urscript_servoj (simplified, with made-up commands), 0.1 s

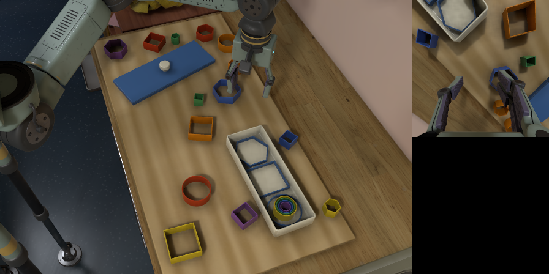R joints -44 111 79 91 68 100 78, 740 -44 987, 0 0 -100, -78 63 0, 70. Torso joints 606. Base. Camera 402 -672 1727, 21 56 -80, 94 -34 1
servoj([-0.7706, 1.9375, 1.3839, 1.5804, 1.1943, 1.7375, 1.3696])
rq_move(107)
set_torso([0.606])
set_base([0.000, 0.000, 0.0000])

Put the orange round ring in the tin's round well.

servoj([-0.8517, 1.9326, 1.3885, 1.5527, 1.2057, 1.7495, 1.3707])
